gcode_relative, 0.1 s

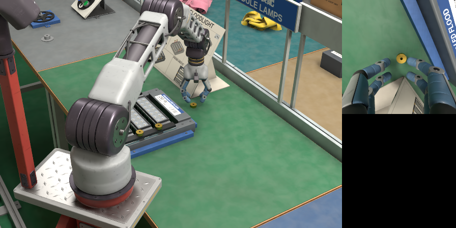R 959 13 37, 0 -1 -100, -40 92 0, 35, tips 18 -26 146, 18 26 146, -18 25 146, -18 -26 146. Base. Camera -666 -590 1128, 76 33 -56, 40 -92 0

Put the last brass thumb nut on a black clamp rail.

G91 G1 X-1.2 Y2.8 Z-4.0 A0.5 B0.2 C0.0 S35.4
